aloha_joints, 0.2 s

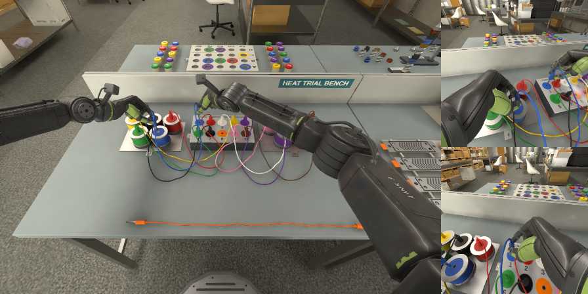R joints 71 8 -78 57 47 -37 77, 678 79 120, 10 60 -79, 99 -10 5, 2, tips 14 35 124, 16 59 125, 7 45 62, -10 43 56, -22 42 51. L joints 91 55 -113 84 106 -16 35, 612 238 131, 9 -61 -79, -100 -9 -4, 2, tips 14 -34 124, 16 -59 125, 6 -45 63, -10 -42 56, -22 -42 51. Torso joints 426. Base. Head 0 50. Camera 102 2 590, 64 0 -77, 0 -100 0
[1.596, 0.962, -1.973, 1.469, 1.852, -0.277, 0.612, 0.02, 0.014, -0.034, 0.124, 0.016, -0.059, 0.125, 0.006, -0.045, 0.063, -0.010, -0.042, 0.056, -0.022, -0.042, 0.051, 1.231, 0.141, -1.354, 1.001, 0.828, -0.649, 1.337, 0.02, 0.014, 0.035, 0.124, 0.016, 0.059, 0.125, 0.007, 0.045, 0.062, -0.010, 0.043, 0.056, -0.022, 0.042, 0.051, 0.426, 0.000, 0.000, 0.000, -0.001, 0.873]

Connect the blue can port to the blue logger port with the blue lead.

[1.560, 0.964, -1.957, 1.467, 1.854, -0.228, 0.584, 0.00, 0.016, -0.044, 0.121, 0.017, -0.050, 0.122, 0.006, -0.045, 0.063, -0.010, -0.042, 0.056, -0.022, -0.042, 0.051, 1.224, 0.135, -1.347, 0.978, 0.875, -0.642, 1.306, 0.00, 0.016, 0.044, 0.122, 0.017, 0.052, 0.123, 0.007, 0.045, 0.062, -0.011, 0.043, 0.055, -0.022, 0.042, 0.051, 0.426, 0.000, 0.000, 0.000, -0.001, 0.873]
